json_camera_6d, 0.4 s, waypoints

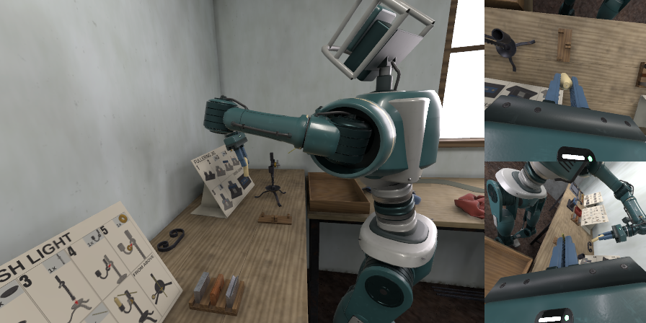R 372 -143 1116, -32 58 -75, -66 -70 -27, 3. L 11 4 938, 37 91 16, -37 30 -88, 19. Base. Camera 498, -7 -97 -25
{"right": {"position": [0.372, -0.143, 1.116], "rotation": [0.683, -0.405, -0.608, -0.657, -0.704, -0.268], "gripper": 0.003}, "left": {"position": [0.011, 0.004, 0.938], "rotation": [0.848, -0.269, -0.456, -0.374, 0.303, -0.876], "gripper": 0.019}, "base": [0.000, 0.000, 0.000]}

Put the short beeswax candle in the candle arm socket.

{"right": {"position": [0.372, -0.143, 1.116], "rotation": [0.683, -0.405, -0.608, -0.657, -0.705, -0.268], "gripper": 0.000}, "left": {"position": [0.094, -0.059, 1.017], "rotation": [0.918, -0.392, -0.055, 0.072, 0.301, -0.951], "gripper": 0.001}, "base": [0.000, 0.000, 0.000]}
